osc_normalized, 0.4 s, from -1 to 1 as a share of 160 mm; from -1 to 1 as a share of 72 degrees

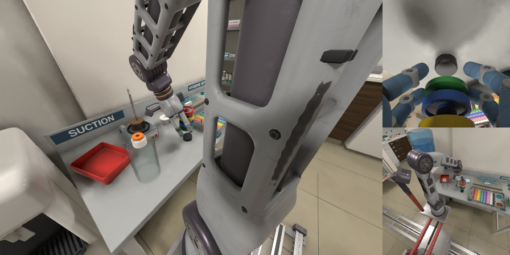R 593 -193 67, -18 -31 -93, 86 -51 1, 42, tips 18 -29 147, 18 29 146, -18 33 147, -18 -34 147. Base. Camera 304 120 358, 51 -65 -57, -79 -61 0

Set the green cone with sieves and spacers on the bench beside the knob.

[0.004, 0.000, -0.010, 0.000, 0.000, 0.000, 0.33, 0.000, 0.000, 0.000, 0.000, 0.000, 0.000, 0.000, -0.007, -0.006, 0.000, 0.019, -0.013, 0.000, 0.000, 0.000]
